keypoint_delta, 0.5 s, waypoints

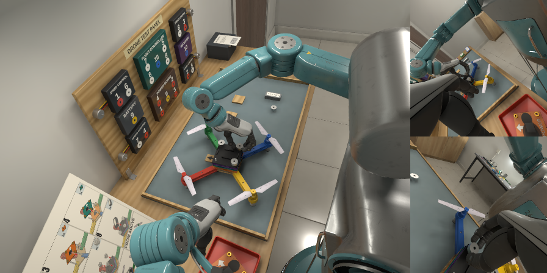R 31 678 544, 1 100 -1, 98 -1 -20, 18, tips 15 30 124, 24 64 125, 6 62 126. L -55 596 238, 0 100 0, -40 0 -92, 96, tips 15 12 123, 21 -104 125, 4 -106 125. Base. Camera 778, -8 75 66, 99 11 0

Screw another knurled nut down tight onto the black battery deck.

R502500500522500510474500497t501511497i499495498m500494497 L500500500t500500500i500499500m500501500
